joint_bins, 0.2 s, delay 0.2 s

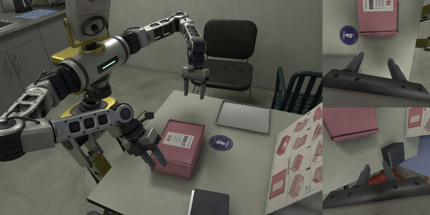R joints 105 60 -111 129 -117 64 -24, 440 -195 911, 49 10 -87, 85 17 50, 36. L joints 108 68 -109 122 -79 71 -43, 377 222 918, 5 -26 -97, -100 6 -7, 70. Torso joints 358. Base. Camera 762 -648 1521, -44 69 -58, 86 51 -6

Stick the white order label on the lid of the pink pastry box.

done
